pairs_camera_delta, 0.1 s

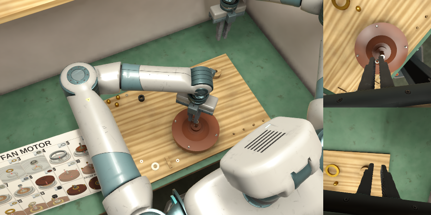R 252 -303 1216, 3 45 89, 95 -30 12, 19. L 118 40 1069, 2 45 89, 92 34 -20, 10. Base. Camera 1128, -3 -45 -89

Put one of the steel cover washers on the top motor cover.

R: position x=+0 y=+0 z=+0 | L: position x=+68 y=+27 z=+1 rotation rx=-0.2 ry=+0.3 rz=-0.1 grip=-2 | base forward=+0 left=+0 turn_left=+0.0
